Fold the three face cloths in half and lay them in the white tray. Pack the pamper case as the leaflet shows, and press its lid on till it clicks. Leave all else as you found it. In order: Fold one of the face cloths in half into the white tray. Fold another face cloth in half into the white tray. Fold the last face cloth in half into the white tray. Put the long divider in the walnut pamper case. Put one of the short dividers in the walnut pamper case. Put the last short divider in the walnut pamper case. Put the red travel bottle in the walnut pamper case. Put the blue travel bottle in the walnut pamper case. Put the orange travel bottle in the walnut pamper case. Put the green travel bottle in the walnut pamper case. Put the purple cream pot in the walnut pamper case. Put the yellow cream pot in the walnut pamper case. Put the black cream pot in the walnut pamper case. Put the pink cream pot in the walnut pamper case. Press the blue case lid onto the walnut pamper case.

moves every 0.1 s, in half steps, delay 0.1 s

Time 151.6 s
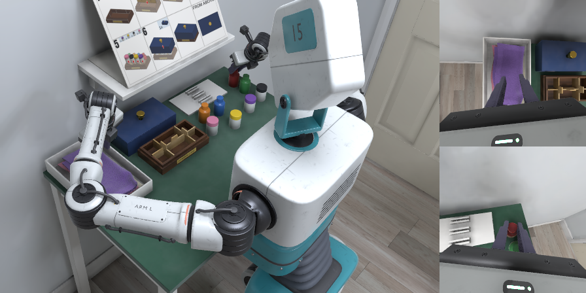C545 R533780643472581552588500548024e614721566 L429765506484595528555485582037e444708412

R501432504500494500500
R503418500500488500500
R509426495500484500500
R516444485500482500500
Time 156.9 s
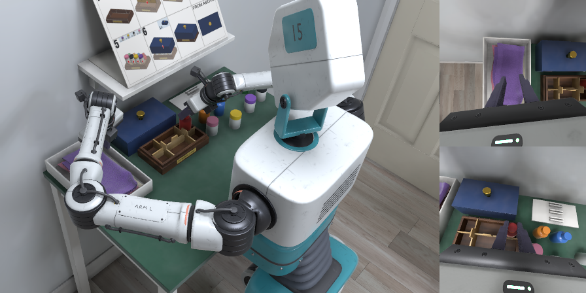C545 R488774563456581539567501574024e587728565 L429765506484595528555485582037e444708412

R500514500
R500514500
R500512500
R500512500
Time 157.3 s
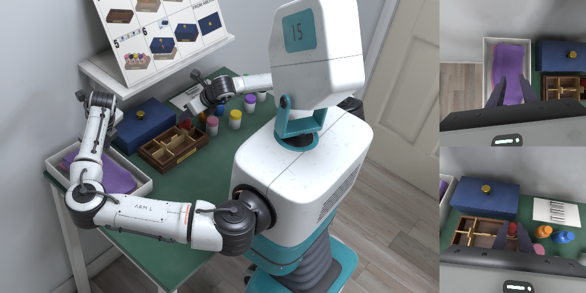C545 R488777564456581539568501574024e587729565 L429765506484595528555485582037e444708412

R500508500
R500506500
hold
hold
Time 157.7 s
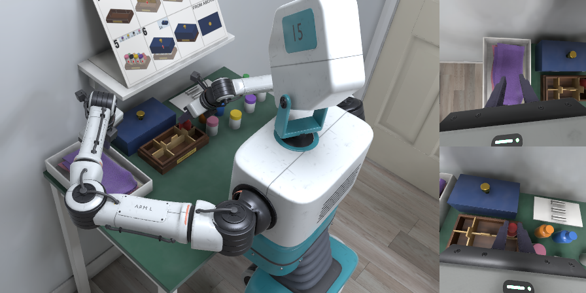C545 R488778564456581540568500574024e587730565 L429765506484595528555485582037e444708412

hold
R500504500499500499510
R500502500499500499504
R500502500500500500512
hold
R500498500
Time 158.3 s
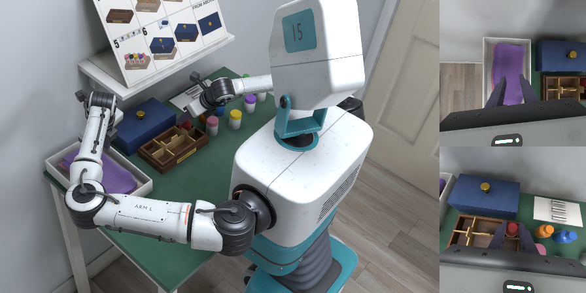C545 R488778564456581540567500574028e587730565 L429765506484595528555485582037e444708412

hold
hold
hold
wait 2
R506480495
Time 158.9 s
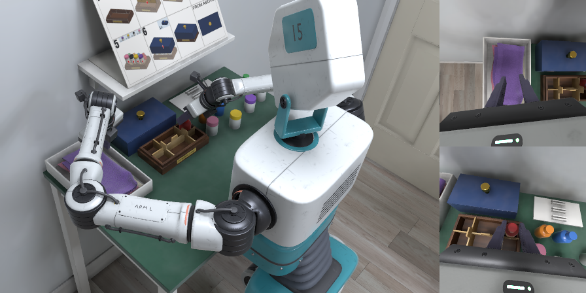C545 R488778564456581539567500574036e587730565 L429765506484595528555485582037e444708412

R513462491500500500503
R517462492
R523470501500502500505
R537480522500504500500
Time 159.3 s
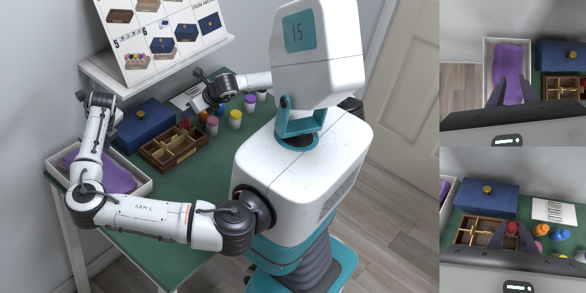C545 R491771562456581540568500574041e589726566 L429765506484595528555485582037e444708412

R551488543500504500500
R560494556499504499500
R563496564499504499500
R562498566500504500500
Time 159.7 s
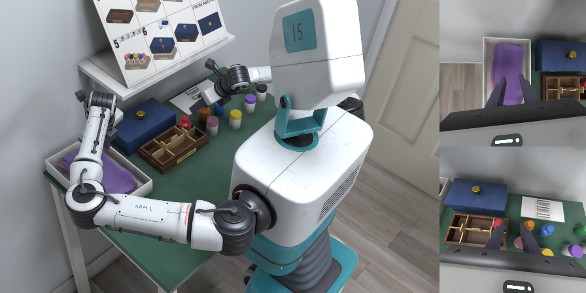C545 R501769570458581541570500572041e600724567 L429765506484595528555485582037e444708412

R557502564500504500503
R556508566500504500500
R553512565501504499500
R542516557501504499500
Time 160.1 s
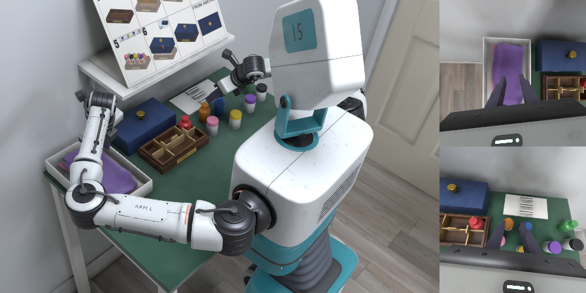C545 R516770587459581542572500569041e619718565 L429765506484595528555485582037e444708412

R527522543500504500500
R507534531
R492544521
R488542514
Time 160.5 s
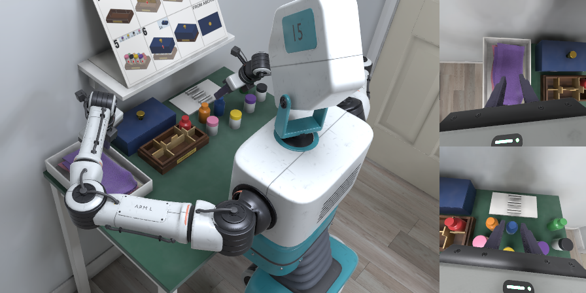C545 R520776596460581543573500568044e621719564 L429765506484595528555485582037e444708412

R490530510
R494514505
R499504501
hold
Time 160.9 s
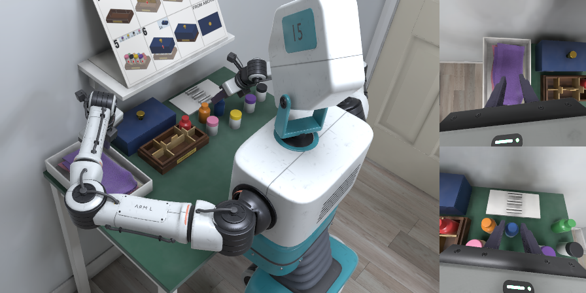C545 R518781597460581543573500568044e620721565 L429765506484595528555485582037e444708412

hold
hold
R500500500500502500487
hold
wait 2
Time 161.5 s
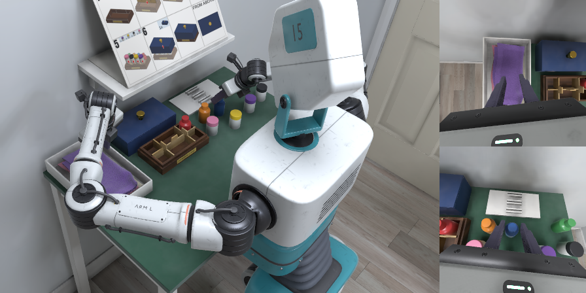C545 R518781597460581543574500567044e620721565 L429765506484595528555485582037e444708412

hold
hold
R500500500500498500488
hold
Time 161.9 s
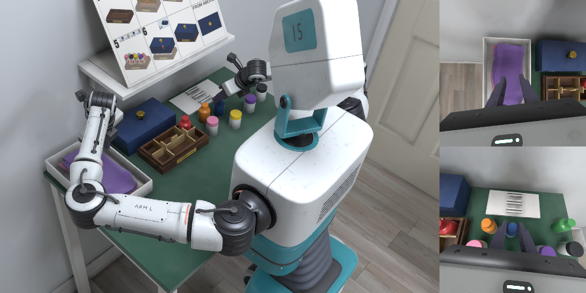C545 R518781597460581543574500567025e620721565 L429765506484595528555485582037e444708412

hold
hold
R500500500500502500492
hold
hold
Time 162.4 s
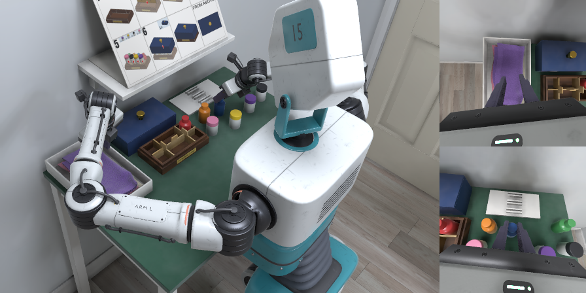C545 R518781597460581543574500567024e620721565 L429765506484595528555485582037e444708412

R500482500500500500504
R500462500
R499440499500498500500
R497430491
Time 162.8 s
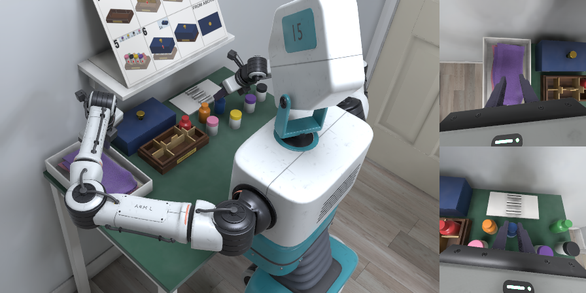C545 R518776597460581543574500568024e620719565 L429765506484595528555485582037e444708412

R496430479500498500500
R495436466500498500500
R486454453500498500500
R475472444500498500500
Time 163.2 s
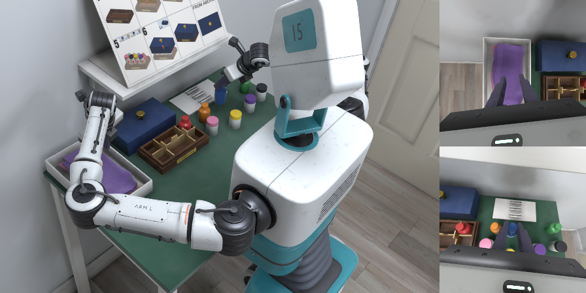C545 R517761592460581543573500569024e618716566 L429765506484595528555485582037e444708412

R465484437500496500500
R457488433
R451494436500498500500
R448496442500496500500
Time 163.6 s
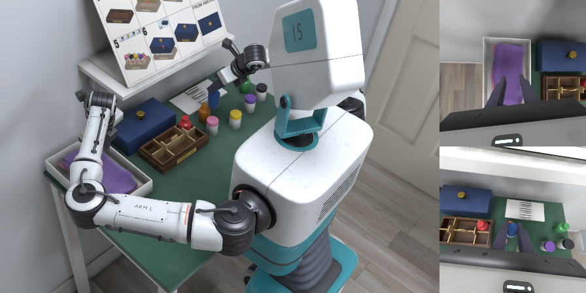C545 R509757578459581542571500570024e606719568 L429765506484595528555485582037e444708412

R448496445
R448498445500496500500
R448498445
R449498446499498501500
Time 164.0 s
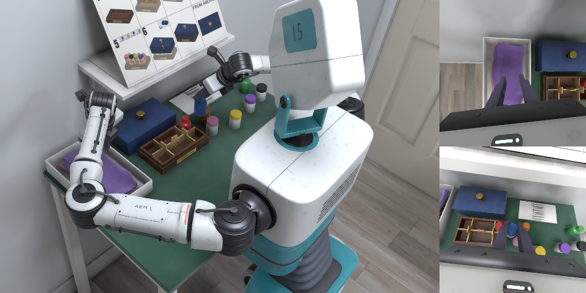C545 R497757565458581541569500572024e590721567 L429765506484595528555485582037e444708412

R441504451499496501500
R433510458500496500500
R441516473
R458522487
